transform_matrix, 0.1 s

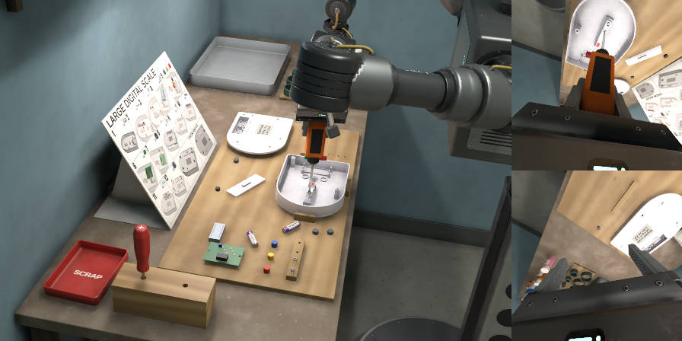R 449 -291 199, 11 -9 -99, 64 77 0, 110. L 424 81 213, 10 -49 -87, 98 20 1, 42. Base. Camera 311 1420 936, 16 -83 -53, -98 -21 5
right matrix: -0.760 0.641 0.108 0.449 0.635 0.768 -0.088 -0.291 -0.140 0.002 -0.990 0.199; gripper: 0.110
left matrix: -0.167 0.981 0.101 0.424 0.852 0.195 -0.487 0.081 -0.497 0.005 -0.868 0.213; gripper: 0.042
base: 0.000 0.000 0.000

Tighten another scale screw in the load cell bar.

right matrix: -0.760 0.641 0.107 0.450 0.635 0.768 -0.088 -0.291 -0.139 0.001 -0.990 0.199
left matrix: -0.156 0.983 0.095 0.424 0.854 0.183 -0.487 0.080 -0.497 0.005 -0.868 0.207; gripper: 0.032
